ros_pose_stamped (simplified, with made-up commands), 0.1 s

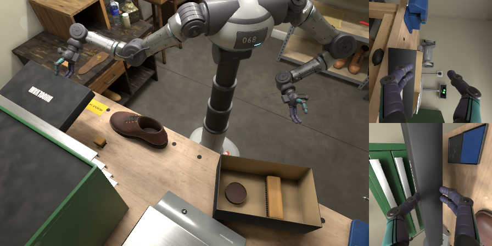R -36 -674 1109, 61 -60 -52, -37 37 -85, 26, tips 0 -19 96, 8 19 97, -8 19 97. L 341 146 1059, 99 -12 -5, 5 0 100, 50, tips 0 31 96, 8 -31 97, -8 -30 97. Camera 699 -391 1705, -55 15 -82, 26 97 1
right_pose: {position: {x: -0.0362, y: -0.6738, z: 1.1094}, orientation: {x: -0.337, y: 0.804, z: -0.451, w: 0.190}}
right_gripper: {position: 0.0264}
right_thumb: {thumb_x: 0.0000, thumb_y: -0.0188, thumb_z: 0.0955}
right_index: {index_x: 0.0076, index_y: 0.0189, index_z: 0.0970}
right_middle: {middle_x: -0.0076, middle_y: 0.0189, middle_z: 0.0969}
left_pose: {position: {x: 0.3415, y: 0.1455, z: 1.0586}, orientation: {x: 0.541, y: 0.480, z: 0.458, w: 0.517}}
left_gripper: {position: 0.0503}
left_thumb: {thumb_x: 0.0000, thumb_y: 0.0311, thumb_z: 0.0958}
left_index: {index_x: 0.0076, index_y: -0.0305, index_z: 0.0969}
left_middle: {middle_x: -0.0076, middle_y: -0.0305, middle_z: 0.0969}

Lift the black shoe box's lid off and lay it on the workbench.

right_pose: {position: {x: -0.0370, y: -0.6734, z: 1.1077}, orientation: {x: -0.337, y: 0.804, z: -0.452, w: 0.190}}
right_gripper: {position: 0.0120}
right_thumb: {thumb_x: 0.0000, thumb_y: 0.0053, thumb_z: 0.0845}
right_index: {index_x: 0.0076, index_y: -0.0050, index_z: 0.0870}
right_middle: {middle_x: -0.0076, middle_y: -0.0050, middle_z: 0.0859}
left_pose: {position: {x: 0.3414, y: 0.1454, z: 1.0581}, orientation: {x: 0.541, y: 0.480, z: 0.458, w: 0.517}}
left_gripper: {position: 0.0507}
left_thumb: {thumb_x: 0.0000, thumb_y: 0.0305, thumb_z: 0.0959}
left_index: {index_x: 0.0076, index_y: -0.0309, index_z: 0.0967}
left_middle: {middle_x: -0.0076, middle_y: -0.0302, middle_z: 0.0969}
